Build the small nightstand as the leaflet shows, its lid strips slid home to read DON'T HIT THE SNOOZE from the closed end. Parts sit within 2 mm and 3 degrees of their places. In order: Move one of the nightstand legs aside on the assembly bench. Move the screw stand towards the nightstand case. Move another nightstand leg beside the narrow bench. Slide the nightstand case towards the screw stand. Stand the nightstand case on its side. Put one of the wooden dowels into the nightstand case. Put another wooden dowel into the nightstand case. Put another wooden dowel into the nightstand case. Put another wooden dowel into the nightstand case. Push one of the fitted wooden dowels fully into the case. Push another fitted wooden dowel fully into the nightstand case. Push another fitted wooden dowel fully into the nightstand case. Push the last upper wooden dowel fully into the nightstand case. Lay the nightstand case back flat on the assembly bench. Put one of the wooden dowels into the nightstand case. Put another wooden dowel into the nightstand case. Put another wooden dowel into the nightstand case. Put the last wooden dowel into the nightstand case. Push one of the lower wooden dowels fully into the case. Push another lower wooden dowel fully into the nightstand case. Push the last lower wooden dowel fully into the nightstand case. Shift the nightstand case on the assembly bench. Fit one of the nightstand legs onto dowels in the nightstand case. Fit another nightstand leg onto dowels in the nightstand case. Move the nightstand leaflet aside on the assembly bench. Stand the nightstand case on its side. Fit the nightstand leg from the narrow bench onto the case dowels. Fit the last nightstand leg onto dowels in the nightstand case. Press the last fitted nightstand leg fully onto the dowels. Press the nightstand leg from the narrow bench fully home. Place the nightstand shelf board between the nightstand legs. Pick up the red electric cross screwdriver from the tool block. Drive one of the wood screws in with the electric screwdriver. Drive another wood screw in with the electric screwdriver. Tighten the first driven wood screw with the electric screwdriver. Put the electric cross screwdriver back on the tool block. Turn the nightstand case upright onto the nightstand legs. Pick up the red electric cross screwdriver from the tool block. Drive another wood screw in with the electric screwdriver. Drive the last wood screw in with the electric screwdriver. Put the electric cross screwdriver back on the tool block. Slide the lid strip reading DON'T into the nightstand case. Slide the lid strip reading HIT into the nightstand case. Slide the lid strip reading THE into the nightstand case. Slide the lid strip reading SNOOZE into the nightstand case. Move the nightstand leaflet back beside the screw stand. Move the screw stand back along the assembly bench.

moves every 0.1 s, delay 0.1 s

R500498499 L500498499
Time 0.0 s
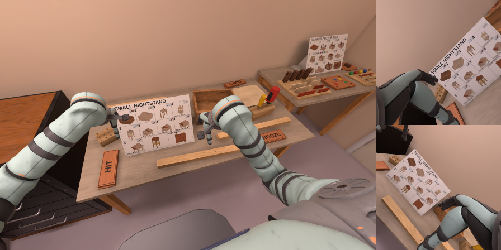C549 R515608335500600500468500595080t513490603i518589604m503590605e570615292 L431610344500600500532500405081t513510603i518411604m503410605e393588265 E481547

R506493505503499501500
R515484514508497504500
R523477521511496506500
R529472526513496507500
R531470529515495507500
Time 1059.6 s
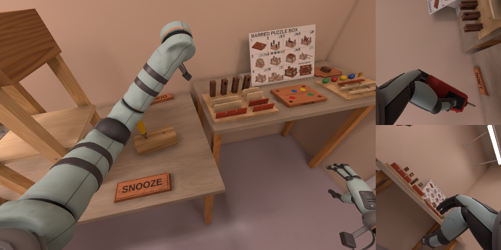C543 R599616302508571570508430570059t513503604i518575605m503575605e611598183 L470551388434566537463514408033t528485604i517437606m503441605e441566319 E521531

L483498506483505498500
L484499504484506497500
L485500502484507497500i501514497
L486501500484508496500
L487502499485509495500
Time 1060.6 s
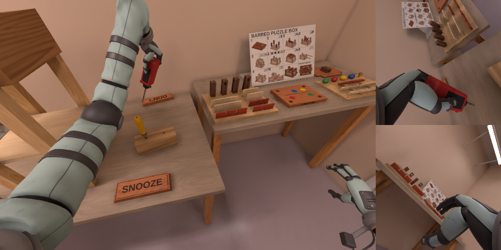C543 R599616302508571570508430570059t513503604i518575605m503575605e611598183 L457555390453588510434473430033t528484604i516437605m502441604e438557320 E521531

L494505491490512491500
L495506489491513491500
L497506488492513490500e489502498
L498507487493513489500e484503498
L499507485494513489500e482505497
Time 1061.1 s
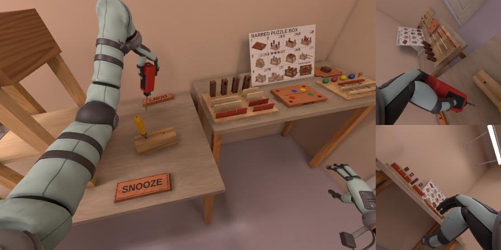C543 R599616302508571570508430570059t513503604i518575605m503575605e611598183 L455560386469595505417475451033t528484604i516437605m502441604e435557320 E521531

L501508484495513489500e482507496
L503508483496513488500e483509495
L504508482496512487500e484512495
L506509482497512487500e488515495
L506514485498510490500
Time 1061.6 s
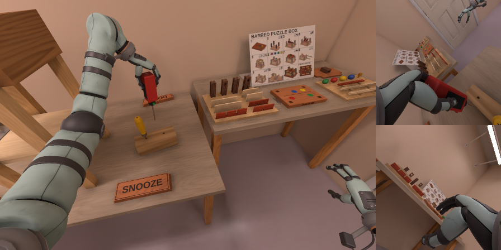C543 R599617302508571570508430570059t513503604i518575605m503575605e611598183 L457566378491600501404492475033t528484604i516437605m502441604e424563318 E521531

L504518488498507493500
L502519493499503496500
L501515497
L500507498
L500500498
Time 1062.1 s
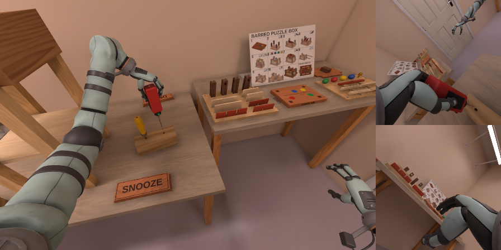C543 R599616302508571570508430571059t513503604i518575605m503575605e611598183 L459575373503600500401503486033t528484604i516437605m502441604e421573314 E521531

hold
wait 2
L500498499
hold
L501498499
hold
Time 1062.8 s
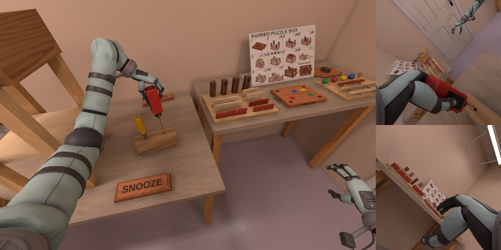C543 R599616302508571570508430570059t513503604i518575605m503575605e611598183 L459576373503600500401503486033t528484604i516437605m502441604e421573314 E521531

L500497499
hold
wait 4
L500503498501502502500
L500508497503504503500
L499505497
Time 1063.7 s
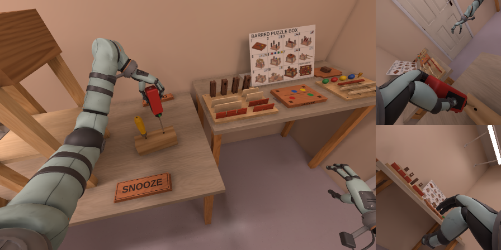C543 R599616302508571570508430570059t513503604i518575605m503575605e611598183 L459578373501600501401501488033t528484604i516437605m502441604e422575314 E521531

hold
hold
hold
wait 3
L501498498501500501500
hold
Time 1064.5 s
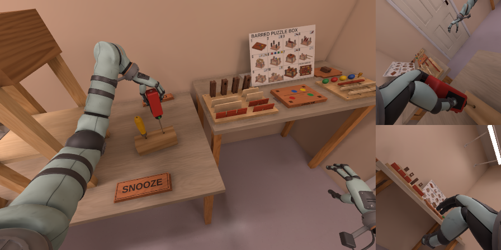C543 R599616302508571570508430570059t513503604i518575605m503575605e611598183 L459580373499600503401500489033t528484604i516437605m502441604e421576314 E521531

hold
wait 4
L500497498501499500500
L500496498
hold
hold
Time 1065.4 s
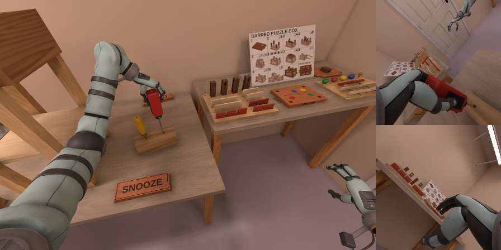C543 R599616302508571570508430570059t513503604i518575605m503575605e611598183 L459579373499600504401500488033t528484604i516437605m502441604e421576314 E521531

hold
hold
L499497499500500499500
hold
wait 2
L500502498
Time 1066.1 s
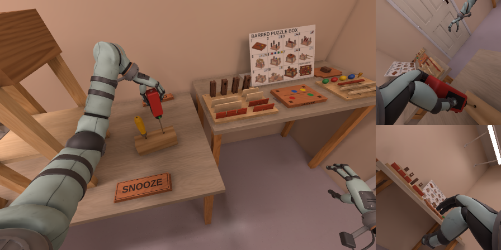C543 R599616302508571570508430570059t513503604i518575605m503575605e611598183 L459579373500600504401500488033t528484604i516437605m502441604e421576314 E521531

L501507498499500501500
L501508498e507507500
L500508498
L499510499
L499512499
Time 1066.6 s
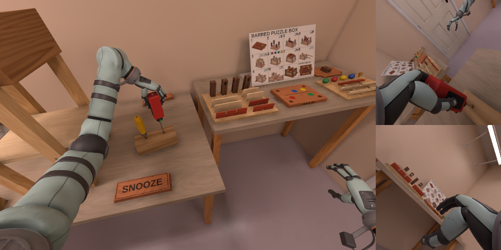C543 R599616302508571570508430571059t513503604i518575605m503575605e611598183 L459583373499600503401500488033t528484604i516437605m502441604e422579313 E521531

L499514498
L500515498
L500515499
L500514499
L499511498
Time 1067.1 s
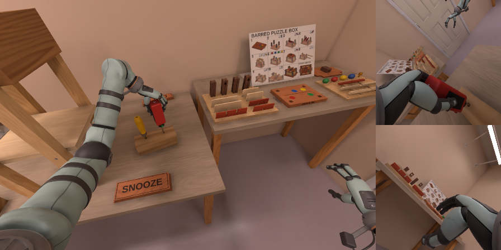C543 R599616302508571570508430571059t513503604i518575605m503575605e611598183 L459594373499600503401500488033t528484604i516437605m502441604e423586310 E521531

L499506498
L499502498
hold
L500497499
hold
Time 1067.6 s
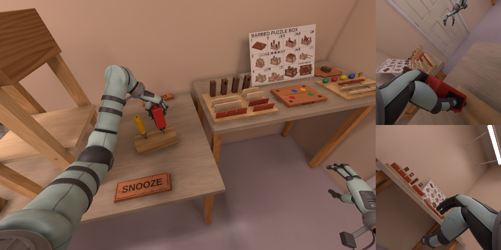C543 R599616302508571570508430570059t513503604i518575605m503575605e611598183 L459597373499600503401500488033t528484604i516437605m502441604e424587309 E521531

L500498499t497484497i501511498m500503499
L499498498t499495500i500504500m500501500
Lt500501500i500499500m500499500
Lt500501500i500499500m500499500
Lt500501500i500498500m500498500
Lt500502500i500498500m500498500
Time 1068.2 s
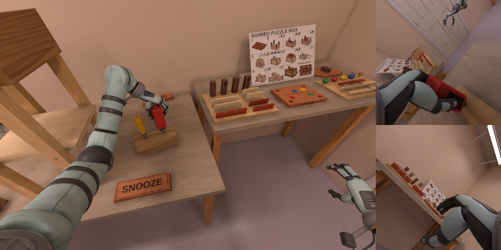C543 R599616302508571570508430570059t513503604i518575605m503575605e611598183 L459597373499600503401500488037t528487604i516435606m502439605e424587309 E521531

L500498499t498505500i500495500m500494500
Lt492510500i501490499m501488500
Lt489509500m501488500
Lt490506500i502495500
Lt493502500
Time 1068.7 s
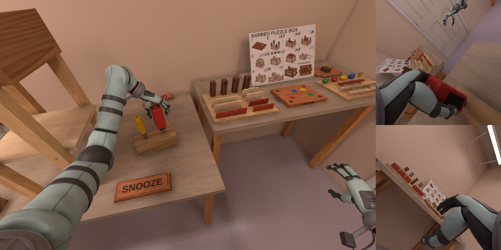C543 R599616302508571570508430570059t513503604i518575605m503575605e611598183 L459597373499600503401499488059t518496605i517424605m503426605e424587309 E521531

Lt496501500
Lt497500500
hold
hold
R505494498499501501500 L500493499e505497502
R511488497497503502500 L500486499
